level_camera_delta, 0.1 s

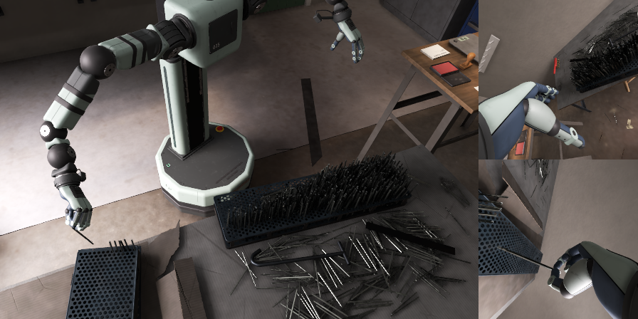R -400 896 501, -24 67 -71, 87 -18 -46, 0, tips 14 32 90, 16 44 92, 6 37 57, -8 35 51. L 397 752 1134, 0 100 0, -73 0 68, 81, tips 13 10 103, 18 -89 104, 3 -89 105, -11 -90 102. Base. Camera 1161, 3 76 65, 100 -4 0

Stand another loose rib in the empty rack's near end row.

R506514500502499501500t501503498i501498499m500500500r500500500 L500500500500500500500 B500500500
